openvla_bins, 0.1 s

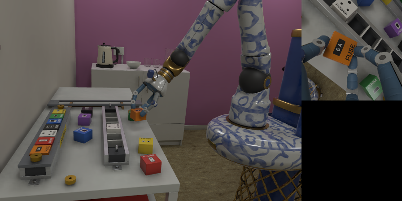R -50 30 860, -64 75 -13, -48 -26 84, 32, tips 0 -49 148, 9 7 147, -9 7 147. Base. Camera 1214, 6 -96 -28

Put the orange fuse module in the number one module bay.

126 128 121 126 146 134 31 128 128 128 128 128 128 128 128 128 128 128 128
